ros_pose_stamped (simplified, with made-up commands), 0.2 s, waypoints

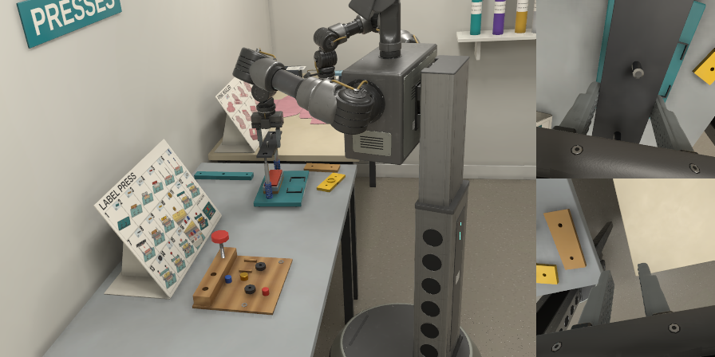R 461 -420 992, 0 0 -100, 27 -96 0, 29. L 526 -44 973, 0 0 -100, -94 -34 0, 55. Base. Camera -508 1626 1759, 48 -76 -43, -86 -49 -9
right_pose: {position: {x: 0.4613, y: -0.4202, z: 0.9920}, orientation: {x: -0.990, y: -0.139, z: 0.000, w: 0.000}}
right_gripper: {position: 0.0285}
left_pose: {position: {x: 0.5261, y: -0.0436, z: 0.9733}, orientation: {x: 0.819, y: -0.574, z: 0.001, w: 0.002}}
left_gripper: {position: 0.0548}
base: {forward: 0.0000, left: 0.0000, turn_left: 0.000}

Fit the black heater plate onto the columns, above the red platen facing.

right_pose: {position: {x: 0.4605, y: -0.4203, z: 0.9923}, orientation: {x: -0.990, y: -0.139, z: -0.001, w: 0.000}}
left_pose: {position: {x: 0.5251, y: -0.0422, z: 0.9571}, orientation: {x: 0.818, y: -0.575, z: 0.002, w: 0.001}}
left_gripper: {position: 0.0448}
